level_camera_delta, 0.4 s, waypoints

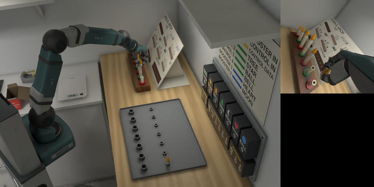R -67 962 1417, 0 100 -1, 74 1 67, 10, tips 14 32 124, 24 57 126, 6 57 125. Base. Camera 1131, -5 64 77, 100 7 0

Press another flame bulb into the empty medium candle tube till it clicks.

R493512536501494500497t501502500i500498499m500500500 B499500500
